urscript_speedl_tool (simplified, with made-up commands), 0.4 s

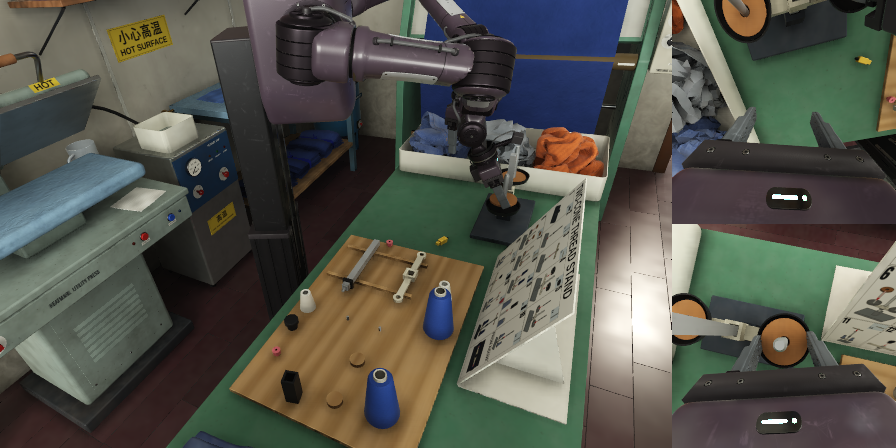R 383 620 965, 44 89 -9, -19 0 -98, 63. L 315 554 1162, 1 100 0, -72 0 -69, 78. Base. Camera 756, -5 57 82, 100 9 0

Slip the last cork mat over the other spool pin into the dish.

right: speedl(in_tool([-0.008, -0.001, 0.020, 0.00, 0.00, 0.00]), a=5)
right: rq_move(73)
left: speedl(in_tool([0.000, 0.000, 0.000, 0.00, 0.00, 0.00]), a=5)
left: rq_move(73)
set_base([0.000, 0.000, 0.000])
